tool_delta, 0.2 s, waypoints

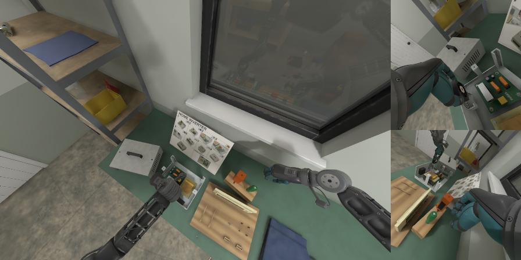R 364 654 121, 0 100 0, -86 0 52, 17, tips 15 31 125, 24 62 126, 6 63 125, -10 40 66. L -187 779 125, -3 100 -6, 83 0 -56, 29, tips 14 -17 124, 15 -76 125, 7 -45 63, -10 -43 55. Base. Head 11 59. Camera 946, 0 86 52, 100 0 0

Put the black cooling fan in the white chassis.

R500500500500500500499t500500500i500500499m500500500r500500500 L502500520500500500485t501482497i502517497m500500500r500500500 B500500500 E500500
